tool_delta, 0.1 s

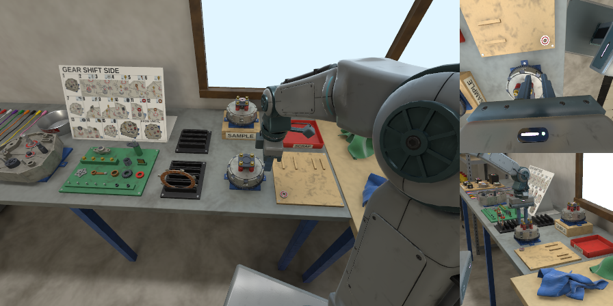R 117 486 417, 0 100 0, -9 0 -100, 21. Base. Head 21 46. Camera 617, 0 72 69, 100 0 0

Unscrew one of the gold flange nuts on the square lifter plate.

R466485501500500541500 B500500500 E499500
